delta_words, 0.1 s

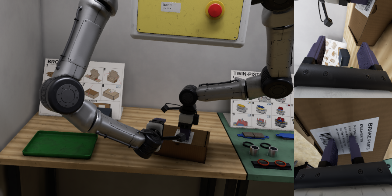R 193 578 1218, 0 100 0, 27 0 96, 28. L 76 513 1104, 27 15 95, -5 99 -15, 70. Base. Camera 664, 2 33 94, 100 -6 0

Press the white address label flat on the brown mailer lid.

R down 3 away 1 tipaway 0 open 1 L left 2 B500500500
